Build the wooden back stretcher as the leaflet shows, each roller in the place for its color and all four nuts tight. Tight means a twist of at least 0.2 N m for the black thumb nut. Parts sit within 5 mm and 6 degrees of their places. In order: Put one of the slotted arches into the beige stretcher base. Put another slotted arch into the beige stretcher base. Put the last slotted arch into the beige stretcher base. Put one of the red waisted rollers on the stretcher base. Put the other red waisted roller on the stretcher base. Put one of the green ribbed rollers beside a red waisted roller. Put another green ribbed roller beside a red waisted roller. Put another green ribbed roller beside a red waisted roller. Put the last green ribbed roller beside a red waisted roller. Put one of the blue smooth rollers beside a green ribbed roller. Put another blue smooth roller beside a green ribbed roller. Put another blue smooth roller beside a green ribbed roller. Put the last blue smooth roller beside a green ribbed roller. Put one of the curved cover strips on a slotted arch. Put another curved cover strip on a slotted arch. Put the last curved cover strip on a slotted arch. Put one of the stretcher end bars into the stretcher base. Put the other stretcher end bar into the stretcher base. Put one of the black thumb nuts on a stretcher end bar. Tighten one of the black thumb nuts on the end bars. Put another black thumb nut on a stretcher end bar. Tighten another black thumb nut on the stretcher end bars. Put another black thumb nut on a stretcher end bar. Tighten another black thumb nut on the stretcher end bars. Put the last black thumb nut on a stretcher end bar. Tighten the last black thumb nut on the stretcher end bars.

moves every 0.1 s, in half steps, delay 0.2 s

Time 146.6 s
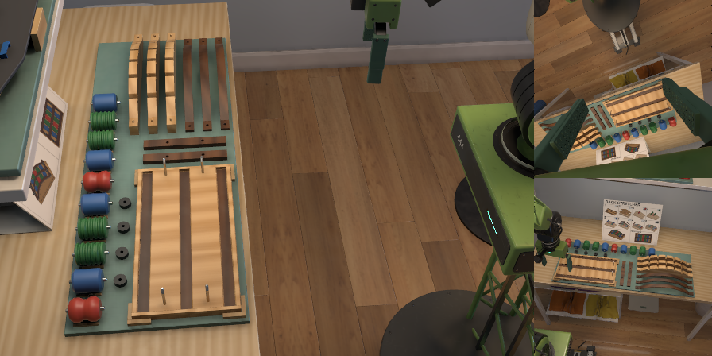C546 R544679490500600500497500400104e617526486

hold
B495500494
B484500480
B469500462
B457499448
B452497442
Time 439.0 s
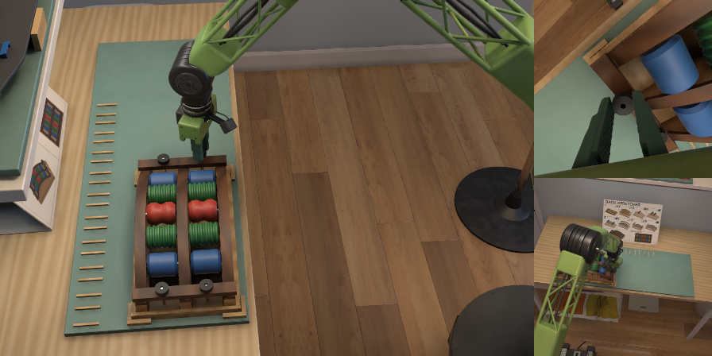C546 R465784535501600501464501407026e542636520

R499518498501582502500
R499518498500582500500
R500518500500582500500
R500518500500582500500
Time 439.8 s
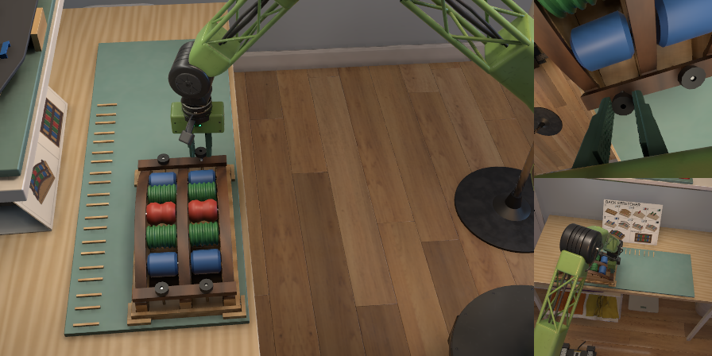C546 R464784534500600501400500504026e542636519

R500518500500582500500
R500518500501580502500
R500518500501580502500
R499518498500582500500
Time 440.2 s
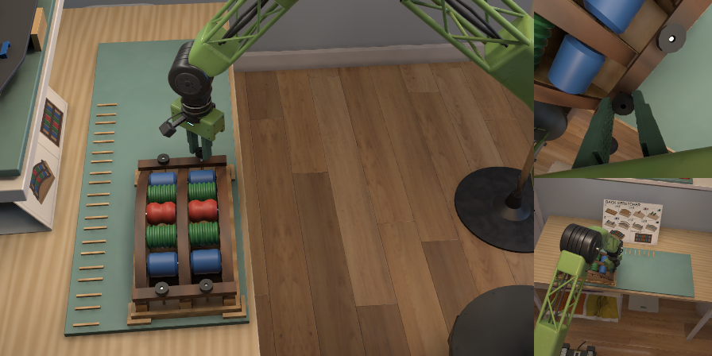C546 R464784534500600500421500561026e542636520

R500518500500582500500
R498518501500582500500
R498518501500576500500
R500518500502548499500
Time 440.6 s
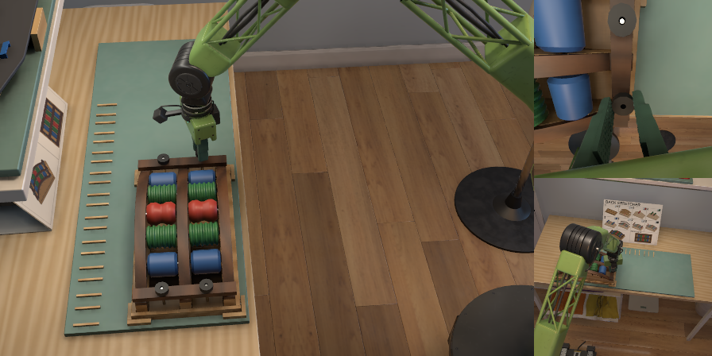C546 R464784535500600501479499598026e542636519

hold
R499518498500504500500
hold
hold
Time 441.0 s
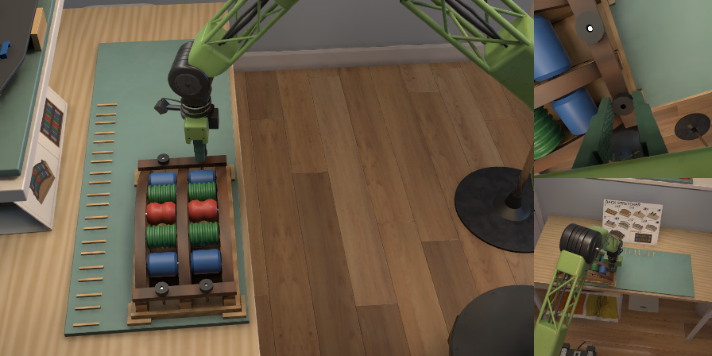C546 R464784535500600501500499600026e542636519

R500506500500488500500
R500496500500474500500
R500492500500452500500
R500494500500432500500
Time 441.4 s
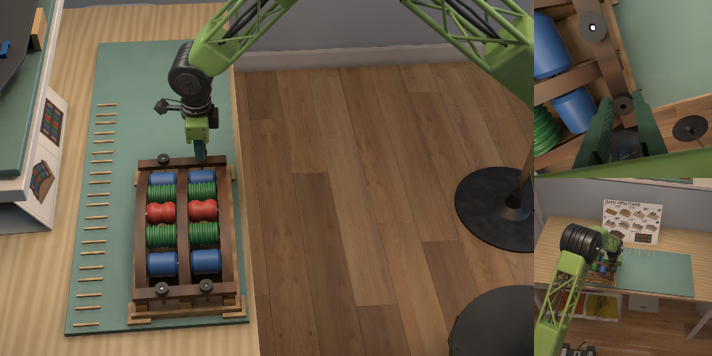C546 R464784535500600501493499600026e542636519

R500498500499422498500
R500498500499422498500
R500498500500422500500
R500498500500422500500
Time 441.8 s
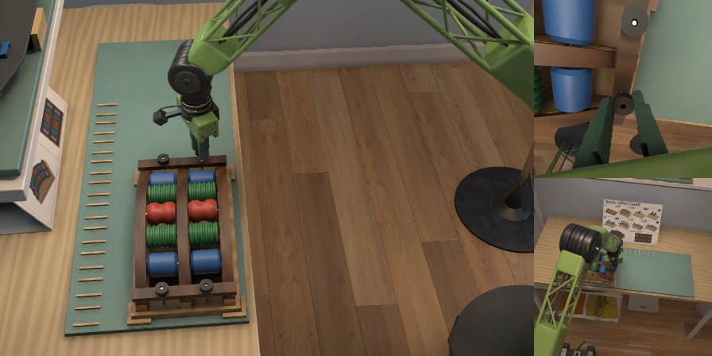C546 R464783535501600501444500583026e542636519

R499500498500422500500
R500500500500422500500
R500500500499422498500
R500498500499422498500
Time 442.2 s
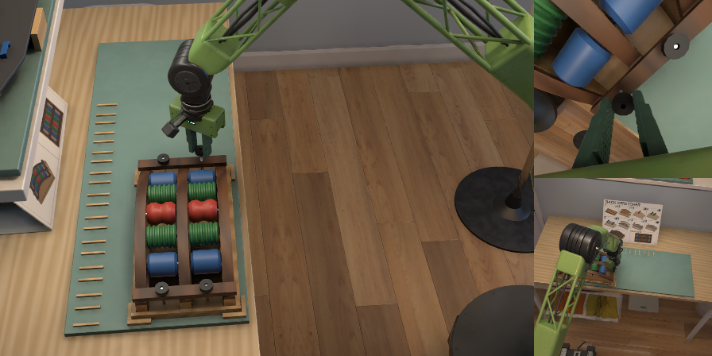C546 R464782534500600501404500529026e543635519

R498500501500420500500
R500498500500420500500
R500500500500422500500
R500500500500422500500
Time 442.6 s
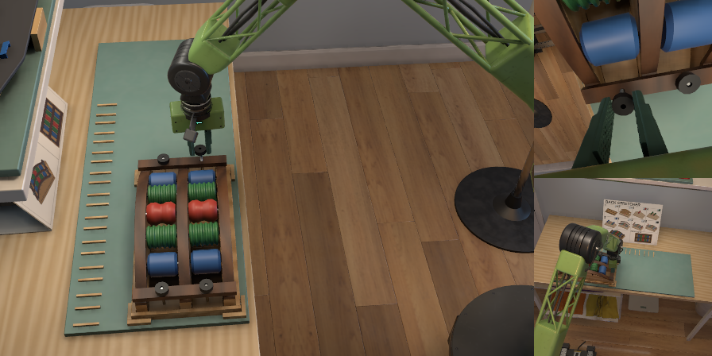C546 R464782535500600501403500476026e543635519

R500500500500422497500
R500498500500422497500
R500498500500422500500
R500498500500422500500
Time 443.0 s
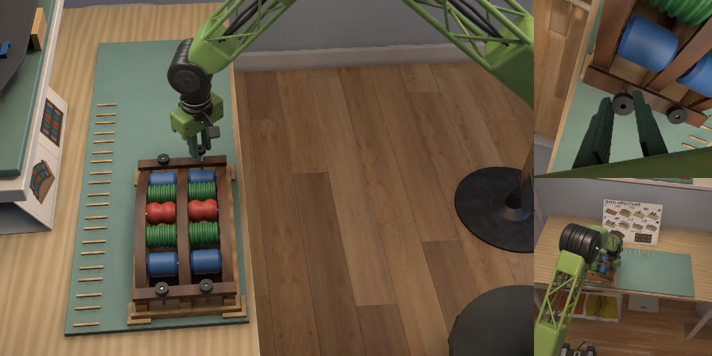C546 R464782534501600501440501420026e543635519

R500500500499422498500
R500500500499420498500
R500500500500420500500
R500500500500422500500
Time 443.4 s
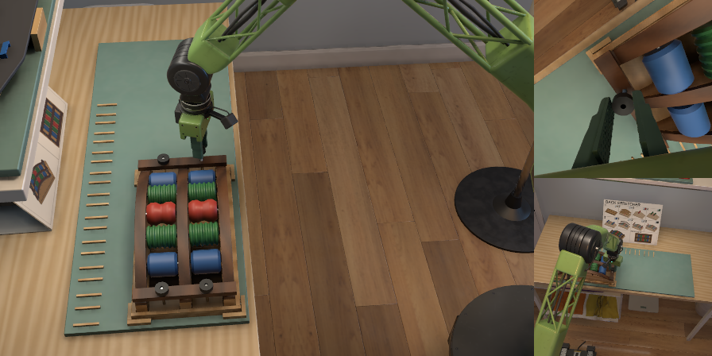C546 R464782534501600501488501401026e543635519

R500500500500422500500
R500498500500422500500
R500498500499422498500
R500500500499422498500
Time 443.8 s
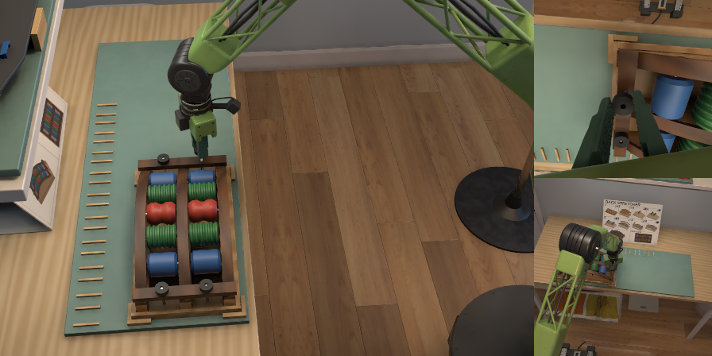C546 R464781534500600501548501412026e543635519

R500500500500422500500
R500498500500420500500
R500498500500420500500
R500500500500422500500
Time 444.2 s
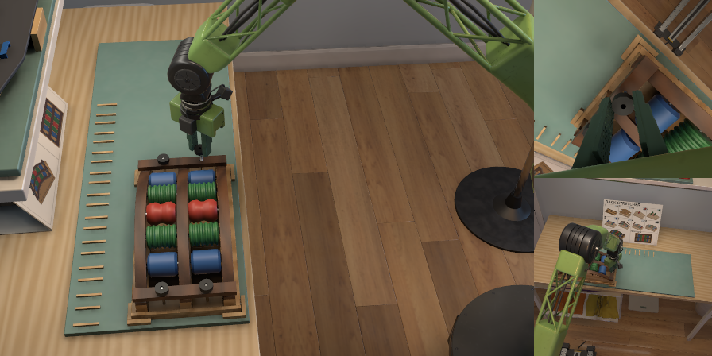C546 R464781534500600501593500462026e543635519

R500498500500422500500
R500500500500422497500
R500500500500422497500
R500498500500422500500
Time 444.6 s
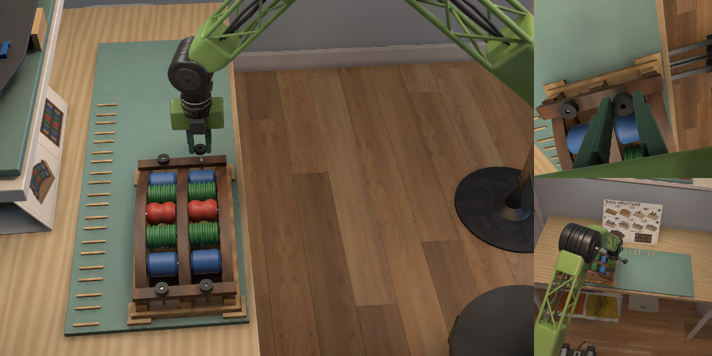C546 R464781534501600501598499522026e543635519

R500498500498422501500
R500498500500422500500
R500500500500420500500
R500498500499426498500
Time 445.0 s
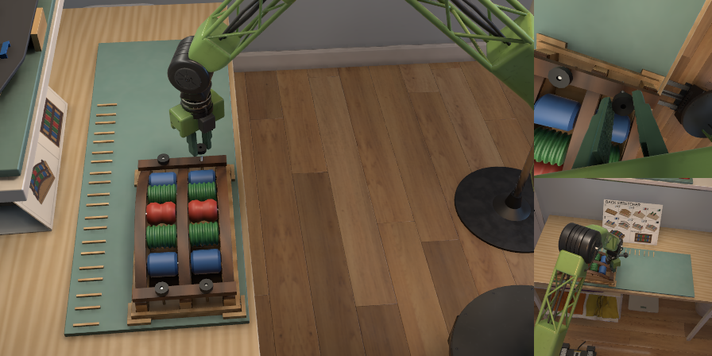C546 R464781534500600501573499568026e543634519

R500500500499456498500
R500502500500486500500
hold
R500498500
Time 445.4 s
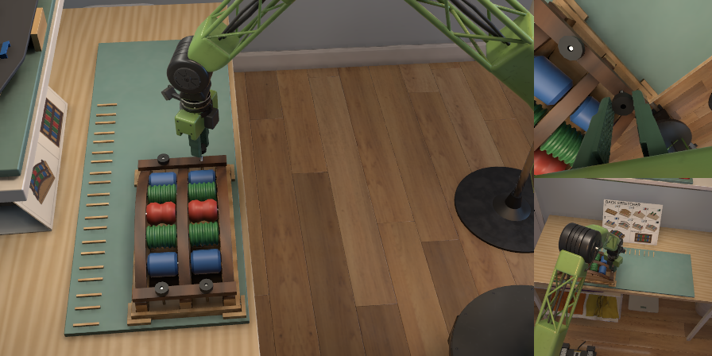C546 R464781534501600501538499593026e543634519

hold
hold
R500508500
R498516501
R498516501
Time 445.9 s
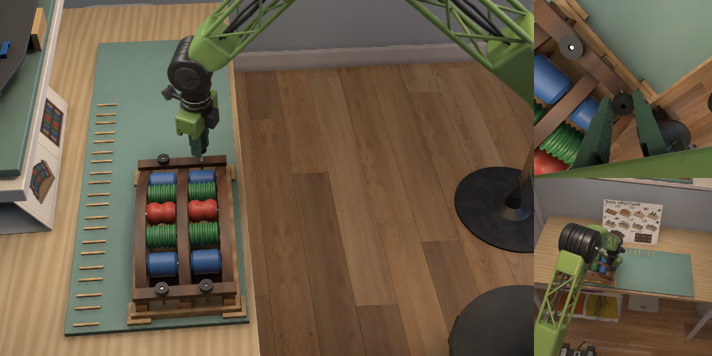C546 R464781534500600501538499593026e543635519

R500514500
R500514500
R500516500500504500500
R501514502500534500500
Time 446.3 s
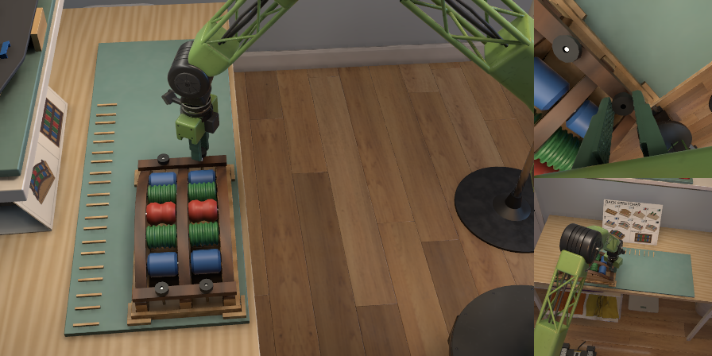C546 R464784534500600501538499593026e542636519

R501514502500566500500
R500514500500578500500
R500514500502580499500
R500516500503582500500
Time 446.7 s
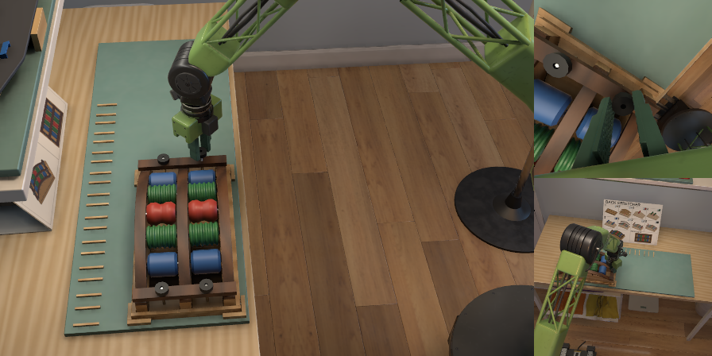C546 R464784535500600500566500575026e542636520

R500516500501582502500
R500516500500582500500
R500516500500582500500
R500516500501582502500
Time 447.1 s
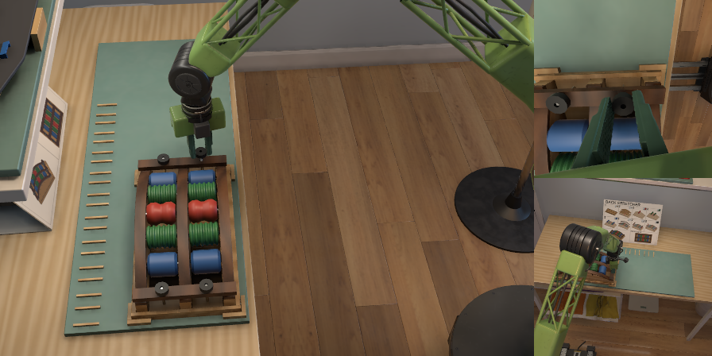C546 R464784535500600501597500523026e542636519

R500516500501582502500
R502516499500580500500
R502516499500580500500
R500516500500582500500
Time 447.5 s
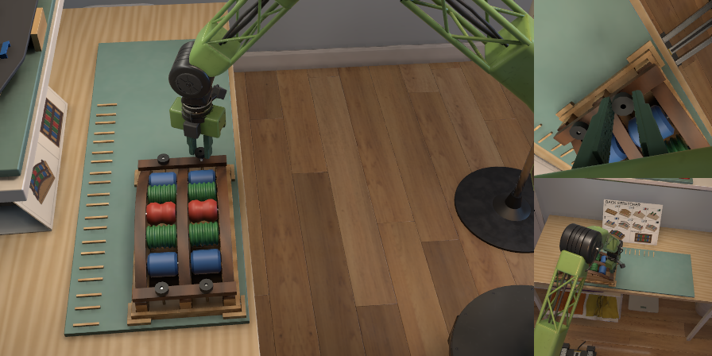C546 R464784535500600501590500456026e542636519

R500516500500582500500
R500516500500582500500
R502516499500582500500
R502516499500582500500
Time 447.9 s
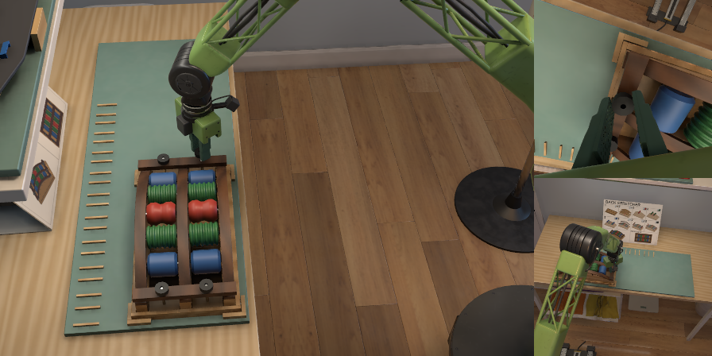C546 R464784535500600501554501416026e542636519

R502516499500582500500
R500516500500582500500
R500516500502582499500
R500516500502582499500
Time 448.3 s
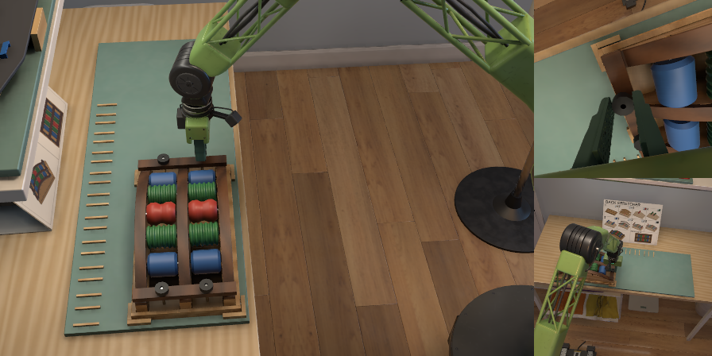C546 R465784535500600501494501400026e542636520

R500516497500580500500
R500516497501580502500
R500516500501582502500
R500516500500582500500
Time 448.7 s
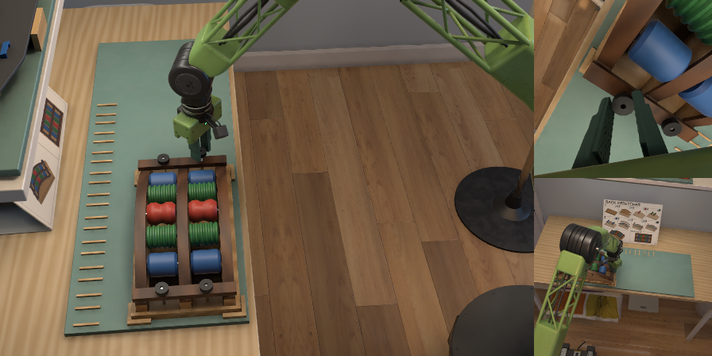C546 R465784534500600501438501422026e542636519

R500516500500582500500
R500516500500582500500
R500516500500582500500
R500516500500582500500
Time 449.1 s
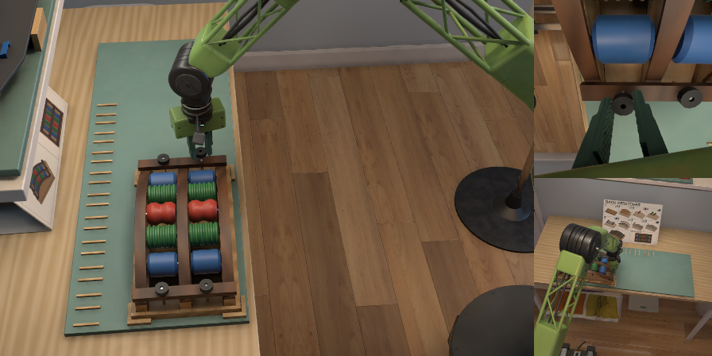C546 R464784534500600501404501473026e542636519

R499516498501582502500
R499516498501582502500
R500516500500582500500
R500516500500582500500
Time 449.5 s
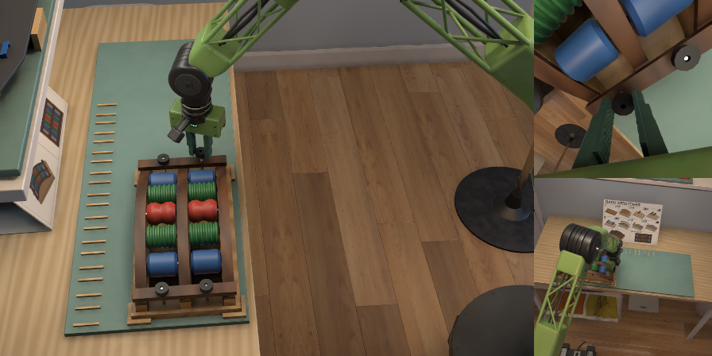C546 R464784534500600501409500541026e542636519

R500516500500580500500
R500516500500580500500
R498516501501582502500
R498516501501582502500
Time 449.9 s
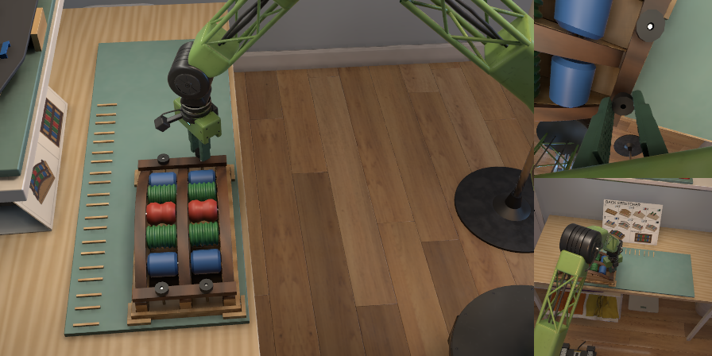C546 R464784534501600501449500586026e542637519

R500516500500576500500
R500516500500548500500
hold
hold
